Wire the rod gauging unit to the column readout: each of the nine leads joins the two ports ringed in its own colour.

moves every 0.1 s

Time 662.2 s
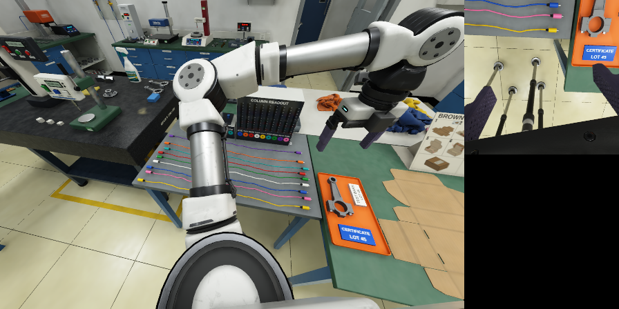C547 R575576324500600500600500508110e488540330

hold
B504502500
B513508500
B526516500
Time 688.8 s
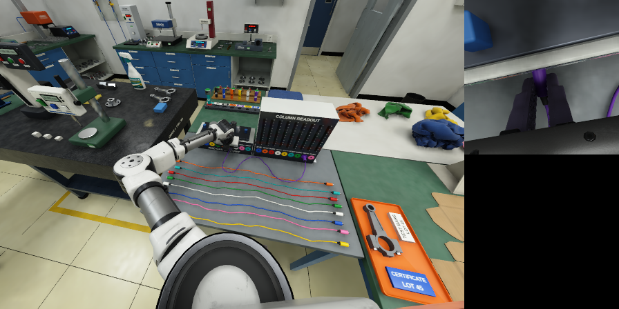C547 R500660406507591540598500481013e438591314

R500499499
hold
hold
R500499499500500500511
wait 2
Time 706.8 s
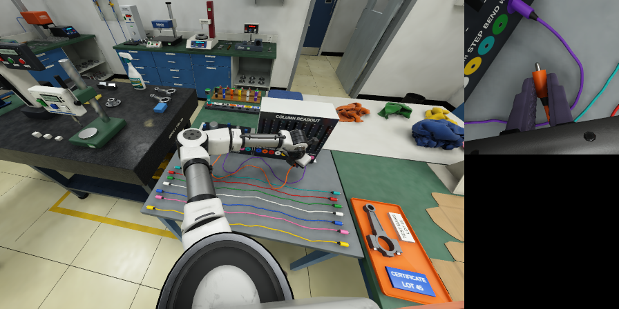C547 R579651371533591527563500422013e473586336

R455500516500481500500
R455500515500481500500
R455500515500481500500
R456501515500482501500e476497488
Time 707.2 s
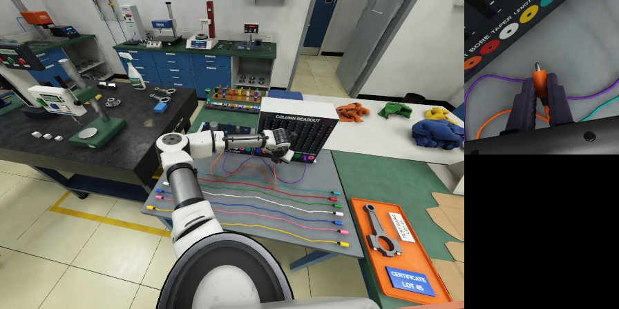C547 R560651377525590535582500443013e460586331

R461504517500482501500e483497491
R467510519500481500500
R478518520500483500500
R489522520500486500500
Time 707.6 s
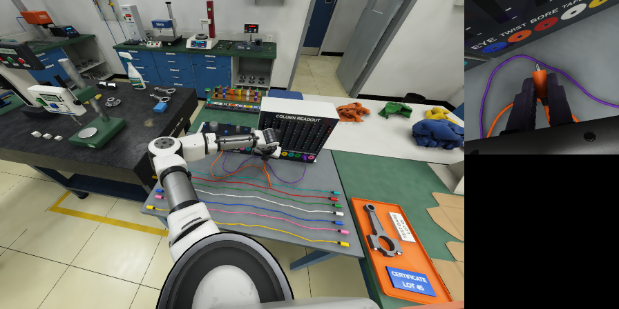C547 R548656385515591540594500466013e456588328

R496519516500490501500
R500513510500494501500
R500507505
hold
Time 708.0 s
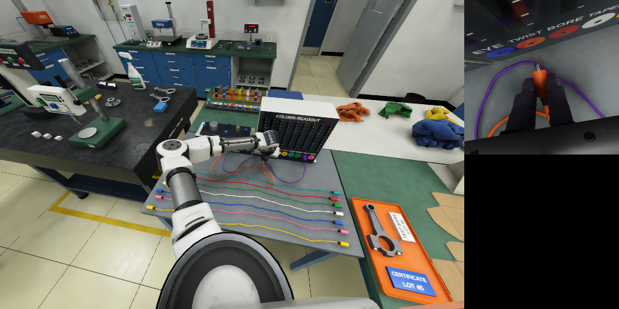C547 R547661389511591540596500473013e459591330

hold
hold
R503498506500495500500e507496504
R505496512500491500500
R504497514
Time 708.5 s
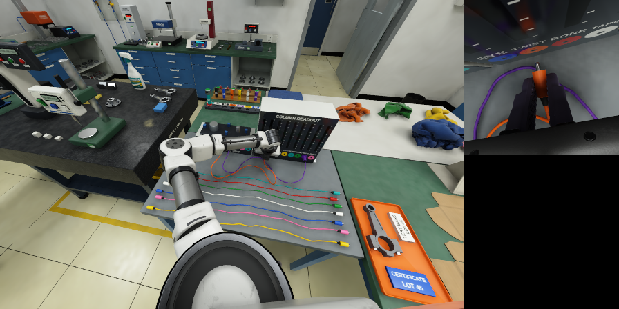C547 R548661392508591541598500480013e462591331

R503499512500498500500
R502500514
R503500515
R502500513
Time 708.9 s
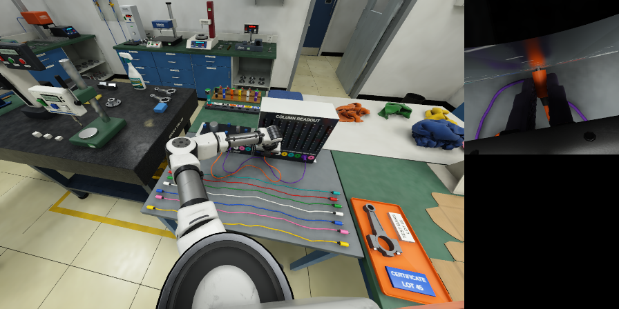C547 R550660396507591540598500482013e465592333

hold
R500500504
R499500500
R499500499502500499500
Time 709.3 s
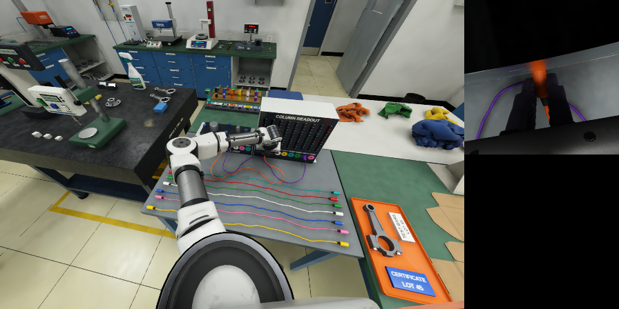C547 R550660397507591540598500482013e465592333

hold
hold
R500499499
R500499499500500500510
